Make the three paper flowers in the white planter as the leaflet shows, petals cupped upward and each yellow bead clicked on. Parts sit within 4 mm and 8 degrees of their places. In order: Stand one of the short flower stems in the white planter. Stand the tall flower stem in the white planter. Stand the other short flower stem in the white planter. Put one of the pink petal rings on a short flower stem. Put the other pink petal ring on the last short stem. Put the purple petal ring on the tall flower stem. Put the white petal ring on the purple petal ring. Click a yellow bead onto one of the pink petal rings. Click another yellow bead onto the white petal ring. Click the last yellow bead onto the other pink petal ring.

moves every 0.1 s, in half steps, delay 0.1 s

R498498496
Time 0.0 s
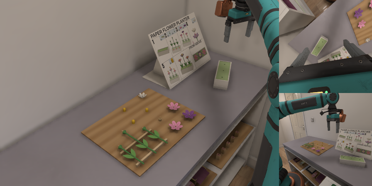C536 R605629525500600500410500456110

R485504489
R467514478498496498500
R440528463496494496500
R413544446494490494492
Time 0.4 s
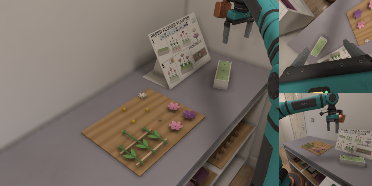C536 R601631523501600499411500455110

R395554437492490494500
R384560430492488494487
R380562428492488494500
R378562426492488494486
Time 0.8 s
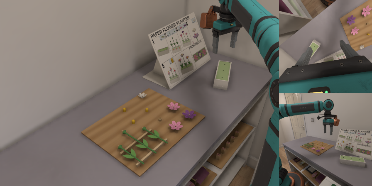C536 R587638515504600495413501450089

R378562426490488494500
R378562426490488494486
R378564426490488494500
R378564426492488494486
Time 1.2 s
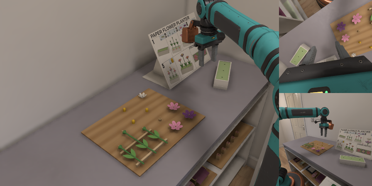C536 R567650503509599490417502444061

R378564426492488494500
R378564426490490494487
R378562428490490494500
R380562428490490494500
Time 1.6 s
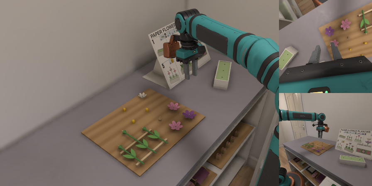C536 R548659492513598487421502439034

R380562428490488494500
R378564428490488494500
R378564426490488494500
R378564428490488494500
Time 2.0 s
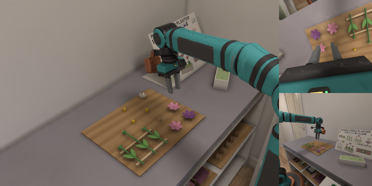C536 R530669481518597483425502434034

R380562426490488496500
R380564428490488496500
R386564431490490496500
R397564439492490496500
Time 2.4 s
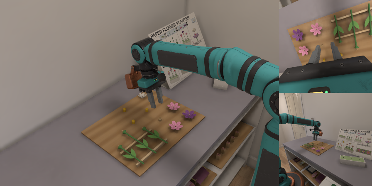C536 R512679470522595479429501429034

R420562452494492496500
R448556468
R473546483496498498500
R490534493
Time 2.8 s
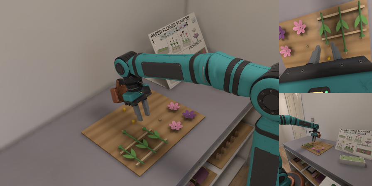C536 R502688464525594478432501427034

R496520498
hold
hold
hold
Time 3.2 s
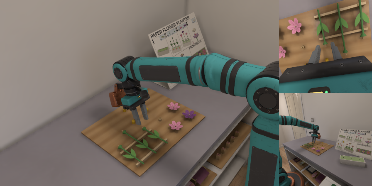C536 R501691464526594477432500427034

hold
hold
hold
R504496498
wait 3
R504498498
R506510498496500498500
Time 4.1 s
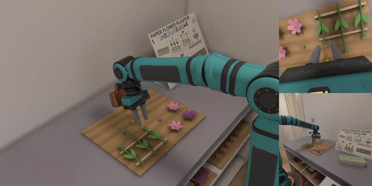C536 R502691464525594477432500427034

R508522498494498494500
R510538498490498491500
R510546496487500487500
R510546496489500489500
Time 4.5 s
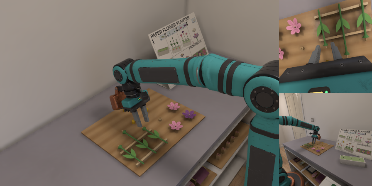C536 R503696463529592473432500426034

R510540496492500490500
R508528496
R506520496
hold
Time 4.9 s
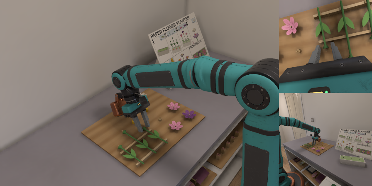C536 R504701463533589470432500426034

hold
hold
R502498500500500500476
hold
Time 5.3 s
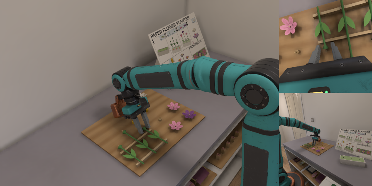C536 R504702463533589470432500426024

hold
hold
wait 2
R506474502502500504504
R514450509504498508500
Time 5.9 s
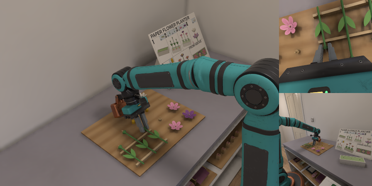C536 R504702463533589470432500426016

R540432530509494516500
R567430553513492521500
R592440572515490525500
R608450585517490527500
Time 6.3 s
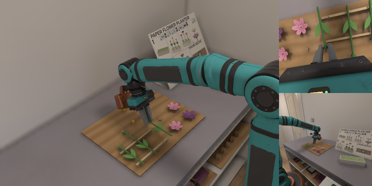C536 R511692469525593475435497424017

R615458590519490527500
R619462592519490529500
R619464592521488529500
R619464592521488529500
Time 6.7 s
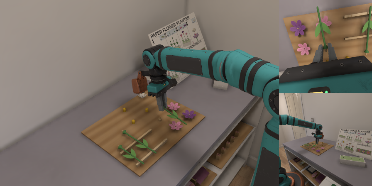C536 R528686483511598484439494421017

R619464592521488527500
R619462594519488527500
R619462594519488527500
R619462592519490529500
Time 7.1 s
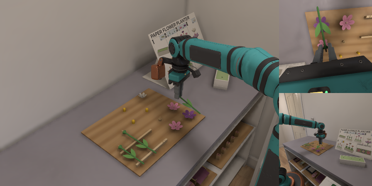C536 R545681497497600494445493416017

R619462592519490529500
R619460592521490529500
R619460592521490527500
R617460592521490527500
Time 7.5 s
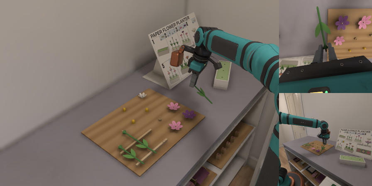C536 R563675511481598503451494413017

R617460592519490527500
R617460592519488529500
R617460592519488529500
R617460590519490529500
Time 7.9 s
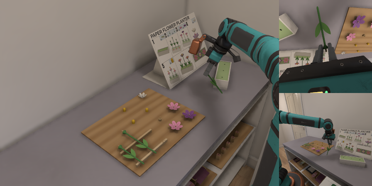C536 R580669526466593511457495410017

R617458590519490529500
R616458588519490529500
R610460583517490527500
R600464575517492523500
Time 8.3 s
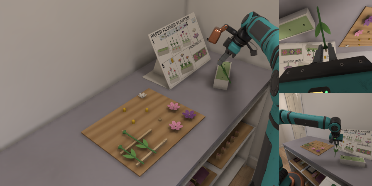C536 R597663540451585517463497407017

R579470560513494519500
R558476545511496513500
R537482528506496510500
R525488517
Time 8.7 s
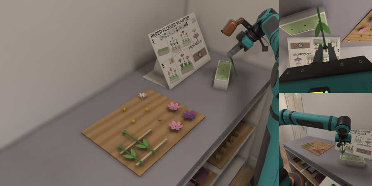C536 R608660548443580520466500406017

R512492507502498504500
hold
hold
hold
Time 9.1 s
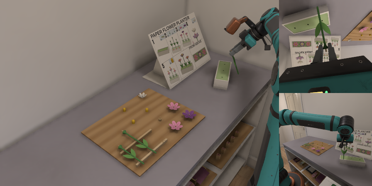C536 R610659550442579521467500406017

hold
hold
hold
R496496496
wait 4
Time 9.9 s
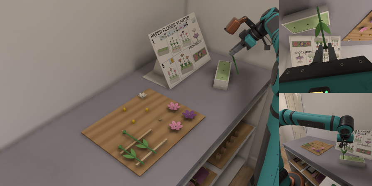C536 R609659550442578520467500406017

R496492498504500506500
R490488500507500514500
R484482503511500525500
R478480505514500533500
R474484507516500539500
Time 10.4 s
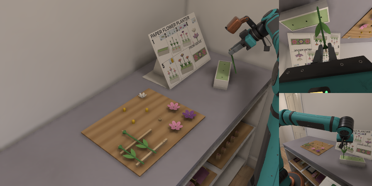C536 R608657550436573523467500406017

R474490507516500541500
R480504505514500539500
R488516503514500533500
R494520500511500527500
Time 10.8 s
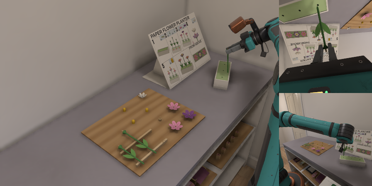C536 R605657551422557528467501406017

R496518500509500520500
R496512498505500514500
R498508498502500508500
hold
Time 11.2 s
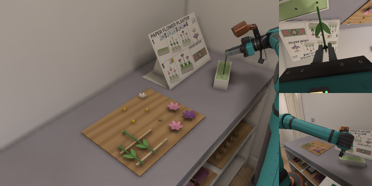C536 R604660552417547530467501406017

hold
hold
hold
R498500496
R498504496
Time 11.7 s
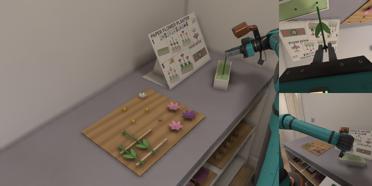C536 R604661552416546530467501406017

R498508496500500502500
R498510498
R498512498
R498512498
